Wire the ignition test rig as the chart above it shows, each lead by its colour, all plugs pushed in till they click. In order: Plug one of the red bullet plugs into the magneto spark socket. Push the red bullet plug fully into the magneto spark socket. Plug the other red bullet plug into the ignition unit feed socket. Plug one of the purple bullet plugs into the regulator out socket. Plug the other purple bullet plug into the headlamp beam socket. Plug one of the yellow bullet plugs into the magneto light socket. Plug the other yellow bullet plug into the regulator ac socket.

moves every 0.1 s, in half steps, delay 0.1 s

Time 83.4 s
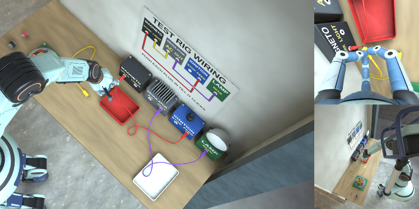C568 R508848394535592520406535502003t500494639i512502642m489502642e447723343

R520502484511468483500
R518502485510470481500
R517502483510470481500
R519502483510472480500
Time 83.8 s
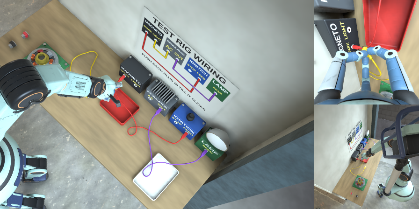C568 R512849391538584539414548481003t500494639i512502642m489502642e451723337

R522504484509474478500
R522506486508474474500
R523508488508474474500
R526510491507476472500
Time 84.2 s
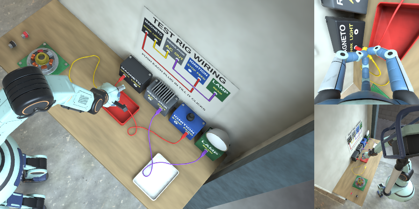C568 R516849388542575550427561469003t500494639i512502642m489502642e455725335

R530516494507480472500
R536524504507484476500
R536530513504488482500
R531526516502494489500i470490477m529489478
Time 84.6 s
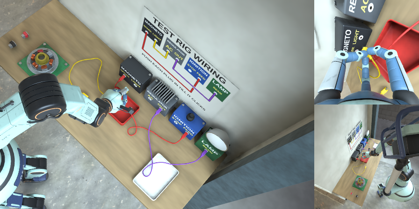C568 R523852387547564561446575462003t500494639i512502642m489502642e463732334

R521520516
R510512509m529489477
hold
hold
